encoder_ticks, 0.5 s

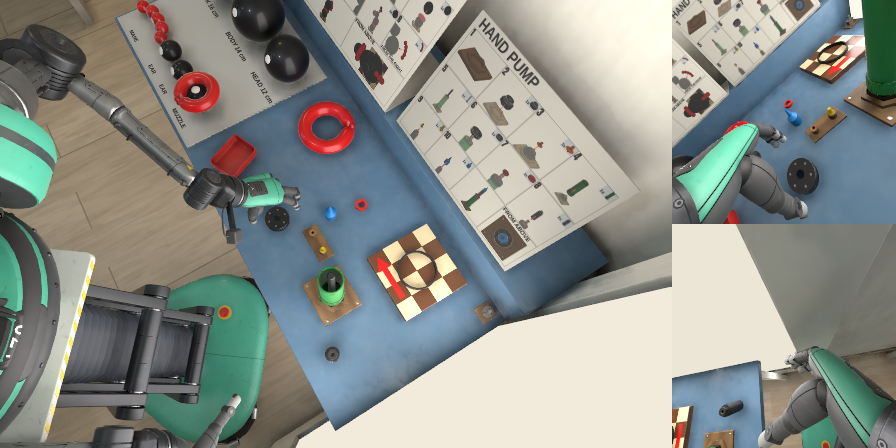R joints -36 -5 -18 139 -23 -72 107, 321 -115 940, 52 55 -65, 21 -82 -53, 96, tips 15 -12 123, 21 106 124, 4 106 125, -13 107 122, -28 104 102. L joints -32 52 -13 120 -6 -57 81, 299 330 812, 1 -2 -100, -87 -49 0, 89, tips 15 5 124, 24 -99 125, 6 -99 125, -10 -40 66, -21 -39 60. Torso joints 385. Camera 474 12 1759, -3 30 -95, 100 10 0
1643,1987,1844,3632,1787,1225,3261,96,15,-12,123,21,106,124,4,106,125,-13,107,122,-28,104,102,1679,2639,1899,3415,1981,1400,2965,89,15,5,124,24,-99,125,6,-99,125,-10,-40,66,-21,-39,60,385

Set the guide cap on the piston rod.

1643,1987,1844,3632,1787,1226,3261,96,15,-12,123,21,106,124,4,106,125,-13,107,122,-28,104,102,1699,2610,1875,3372,1955,1411,2967,89,15,5,124,24,-99,125,6,-99,125,-10,-41,66,-21,-39,59,386
